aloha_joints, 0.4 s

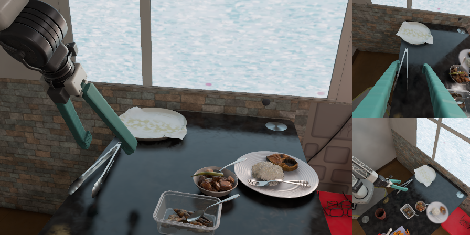R joints 19 1 130 46 41 -95, 686 -11 879, 42 36 -83, 67 -74 2, 112. Torso joints 192. Camera 391 -792 1324, 52 75 -41, 83 -56 1
[0.332, 0.017, 2.263, 0.812, 0.711, -1.661, 0.59, 0.192]

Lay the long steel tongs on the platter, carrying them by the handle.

[0.299, 0.014, 2.335, 0.837, 0.675, -1.705, 0.59, 0.192]
